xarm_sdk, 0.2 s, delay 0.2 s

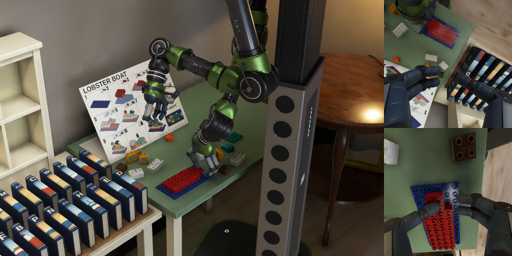R 146 160 767, 0 0 -100, -94 34 0, 29, tips 0 -23 128, 12 23 131, -12 23 131. L 274 265 996, 0 0 -100, -5 100 0, 26, tips 0 22 130, 12 -21 131, -12 -21 131. Base. Camera -534 1718 1967, 36 -78 -51, -91 -42 1
right.set_servo_cartesian([145.8, 160.0, 766.7, -179.8, 0.1, -109.7])
right.set_gripper_position(192)
right.move_thumb(0.0, -22.9, 128.4)
right.move_index(11.5, 22.6, 130.8)
right.move_middle(-11.5, 22.8, 130.6)
left.set_servo_cartesian([274.1, 264.6, 995.8, 179.9, 0.2, -177.4])
left.set_gripper_position(174)
left.move_thumb(0.0, 22.0, 129.5)
left.move_index(11.5, -20.8, 131.0)
left.move_middle(-11.5, -21.0, 130.9)
base.move(0.0, 0.0, 0.0)

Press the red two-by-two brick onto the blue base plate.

right.set_servo_cartesian([145.0, 155.6, 753.4, -180.1, 0.1, -109.7])
right.set_gripper_position(206)
right.move_thumb(0.0, -25.3, 130.5)
right.move_index(11.5, 22.5, 131.1)
right.move_middle(-11.5, 22.6, 130.5)
left.set_servo_cartesian([274.1, 264.4, 995.7, 179.9, 0.2, -177.4])
left.set_gripper_position(172)
left.move_thumb(0.0, 21.6, 129.6)
left.move_index(11.5, -20.9, 130.9)
left.move_middle(-11.5, -21.1, 130.9)
base.move(0.1, 0.0, 0.0)
